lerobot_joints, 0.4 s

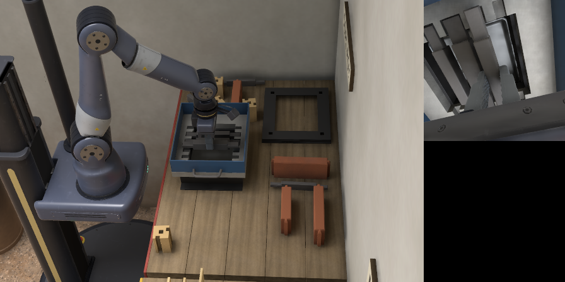R joints -16 19 109 0 52 16, 383 97 126, 0 0 -100, 1 -100 0, 18. Torso joints 410. Base. Camera 642 -1259 1465, -13 71 -69, 99 11 -8
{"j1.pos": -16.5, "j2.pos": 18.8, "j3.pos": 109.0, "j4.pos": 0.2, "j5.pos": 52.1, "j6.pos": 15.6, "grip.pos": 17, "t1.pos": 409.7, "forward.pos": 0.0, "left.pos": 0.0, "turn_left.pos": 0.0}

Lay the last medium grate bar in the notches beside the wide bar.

{"j1.pos": -16.5, "j2.pos": 20.1, "j3.pos": 109.4, "j4.pos": 0.2, "j5.pos": 50.4, "j6.pos": 15.5, "grip.pos": 0, "t1.pos": 409.8, "forward.pos": 0.0, "left.pos": 0.1, "turn_left.pos": 0.0}
